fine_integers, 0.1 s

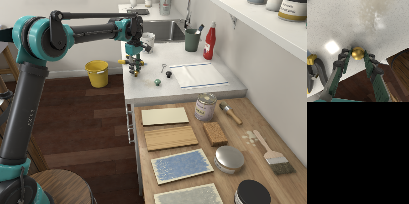R 67 707 31, 0 0 -100, 0 -100 0, 32. Camera 735 -38 599, -46 64 -62, 80 60 1
6725,70720,3066,31399,-3,16,3203

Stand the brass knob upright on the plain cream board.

6757,70820,3420,31402,-4,18,2220
